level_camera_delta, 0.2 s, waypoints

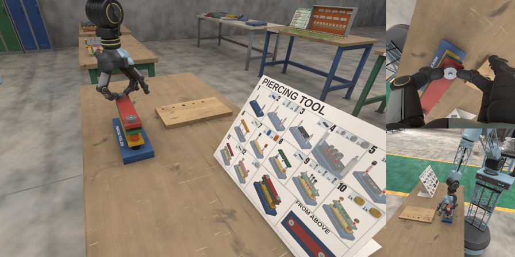R -263 335 748, 2 100 2, 61 -3 80, 25, tips 0 -26 157, 30 95 176, 0 22 160, -30 96 176. Base. Camera 471, 1 54 84, 100 -1 0

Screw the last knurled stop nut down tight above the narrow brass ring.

R501500500500546500485t500513494i500501499m500480489r500500500 B500500500
